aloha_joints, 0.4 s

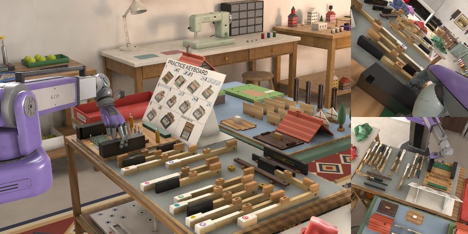R joints -48 81 128 -28 -105 130, 478 339 66, 0 0 -100, 11 -99 0, 49, tips 14 14 122, 24 78 123, 6 79 123, -8 30 70, -18 31 62. Torso joints 687. Base. Camera -64 -1280 714, 41 86 -31, 90 -44 -4
[-0.840, 1.406, 0.128, -0.485, -1.836, 2.277, 0.53, 0.014, 0.014, 0.122, 0.024, 0.078, 0.123, 0.006, 0.079, 0.123, -0.008, 0.030, 0.070, -0.018, 0.031, 0.062, 0.687, 0.000, 0.000, 0.000]

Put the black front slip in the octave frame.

[-0.835, 1.433, 0.125, -0.494, -1.854, 2.251, 0.52, 0.015, 0.017, 0.122, 0.024, 0.078, 0.123, 0.006, 0.078, 0.123, -0.009, 0.032, 0.078, -0.018, 0.032, 0.069, 0.687, 0.000, 0.000, 0.000]
